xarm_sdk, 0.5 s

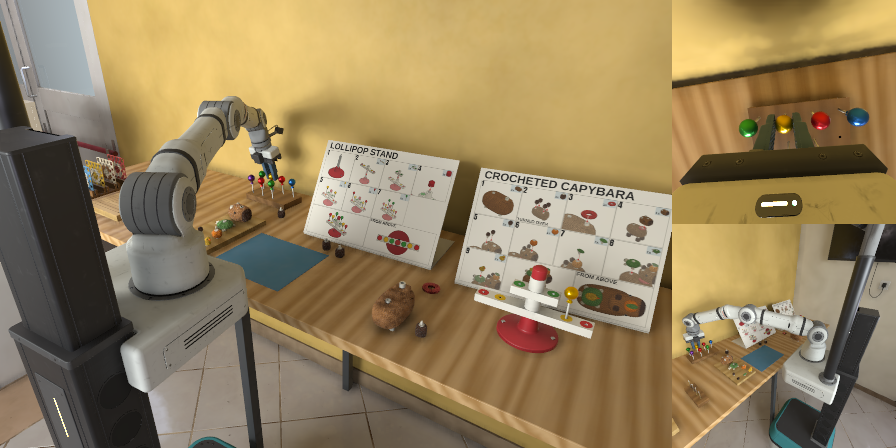R 805 315 82, 27 -5 -96, -16 -99 1, 24. Base. Camera -457 -675 631, 79 45 -43, 49 -87 -1
arm.set_servo_cartesian([805.4, 315.1, 81.9, 179.4, -15.8, -8.8])
arm.set_gripper_position(182)
base.move(0.0, 0.0, 0.0)

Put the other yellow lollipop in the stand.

arm.set_servo_cartesian([801.5, 308.0, 151.1, 179.4, -15.8, -8.8])
arm.set_gripper_position(0)
base.move(-0.1, 0.0, 0.0)
